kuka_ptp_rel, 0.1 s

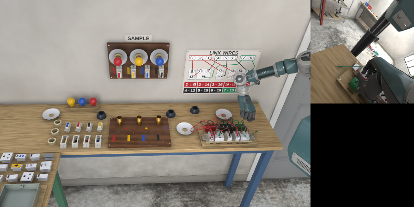R joints 98 28 -125 80 -43 85 47, 466 -112 941, -4 4 -100, -98 20 5, 5, tips 18 33 107, 18 62 108, 6 44 75, -10 40 66, -21 39 60. Torso joints 751. Base. Camera -211 902 1916, 66 -42 -63, -51 -86 3

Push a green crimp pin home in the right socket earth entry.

PTP_REL {A1 0.44, A2 0.76, A3 0.28, A4 1.48, A5 -1.64, A6 1.65, A7 -4.03}
GRIP(4.9)
